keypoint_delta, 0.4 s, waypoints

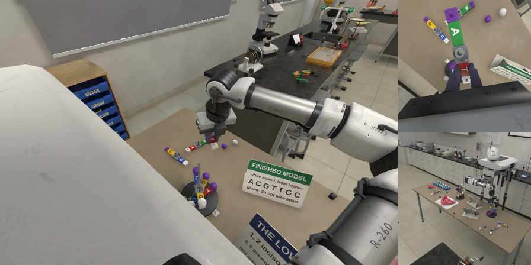R 45 427 426, -6 98 17, 96 1 29, 21. Base. Head 44 43. Camera 660, 0 68 73, 100 0 0

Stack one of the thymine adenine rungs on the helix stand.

R480472364506500485457499491 B500500500
